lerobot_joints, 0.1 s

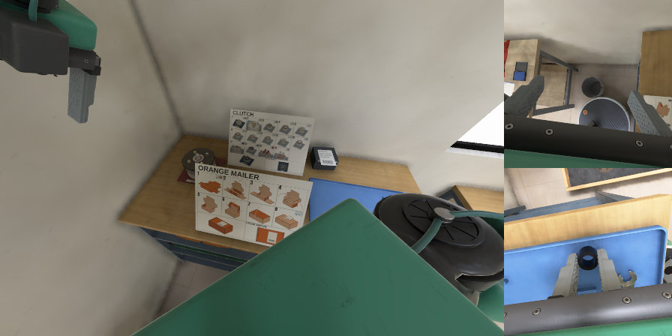R joints 75 134 -136 88 -70 35 70, -108 -748 34, -1 0 -100, -75 66 1, 25. L joints 150 15 -106 106 133 -115 -66, 378 98 619, 10 59 -80, 64 -65 -40, 110. Torso joints 808. Base. Head -30 49. Camera 119 -43 716, 57 -33 -75, -50 -87 0
{"right_j1.pos": 74.9, "right_j2.pos": 134.1, "right_j3.pos": -136.5, "right_j4.pos": 88.4, "right_j5.pos": -69.5, "right_j6.pos": 34.6, "right_j7.pos": 70.4, "right_grip.pos": 22, "left_j1.pos": 150.4, "left_j2.pos": 15.5, "left_j3.pos": -105.6, "left_j4.pos": 106.3, "left_j5.pos": 133.0, "left_j6.pos": -115.1, "left_j7.pos": -66.2, "left_grip.pos": 100, "t1.pos": 808.0, "forward.pos": 0.0, "left.pos": 0.0, "turn_left.pos": 0.0, "pan.pos": -29.8, "tilt.pos": 48.7}

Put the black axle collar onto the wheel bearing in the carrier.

{"right_j1.pos": 69.0, "right_j2.pos": 137.0, "right_j3.pos": -129.8, "right_j4.pos": 92.5, "right_j5.pos": -68.7, "right_j6.pos": 37.3, "right_j7.pos": 70.8, "right_grip.pos": 17, "left_j1.pos": 150.5, "left_j2.pos": 15.6, "left_j3.pos": -105.5, "left_j4.pos": 106.3, "left_j5.pos": 132.9, "left_j6.pos": -115.2, "left_j7.pos": -66.3, "left_grip.pos": 100, "t1.pos": 807.1, "forward.pos": 0.0, "left.pos": 0.0, "turn_left.pos": 0.0, "pan.pos": -29.7, "tilt.pos": 48.8}
